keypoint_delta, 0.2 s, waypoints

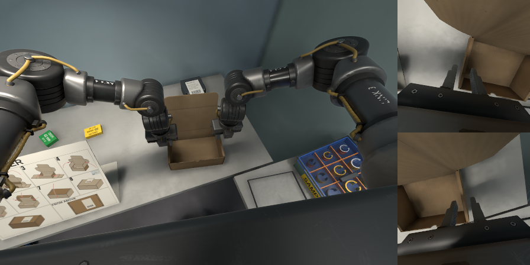R 101 634 388, -3 99 13, 99 1 16, 30. L -136 632 353, -3 99 14, 99 1 14, 31. Base. Head -9 57. Camera 756, 0 84 54, 100 0 0

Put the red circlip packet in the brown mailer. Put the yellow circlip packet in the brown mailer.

R562476497460497501529497525 L448480496520500510475499500 B500500500
